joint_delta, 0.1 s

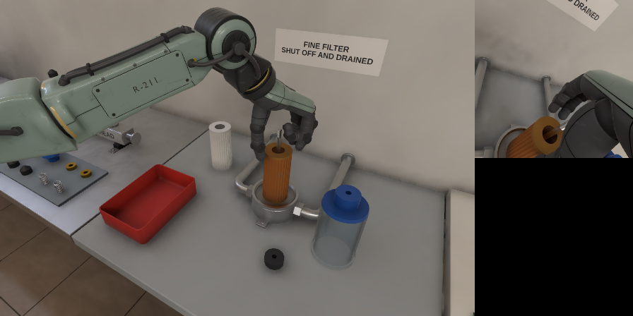R joints 49 7 98 2 -68 -3, 459 -393 174, 0 0 -100, 70 -72 0, 69, tips 20 13 149, 31 101 150, 8 101 150, -13 49 79. Torso joints 839. Camera -37 -446 504, 78 22 -59, 26 -97 -2

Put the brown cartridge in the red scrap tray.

R502496481502526497493t500504500i500494500m500494500r500500501
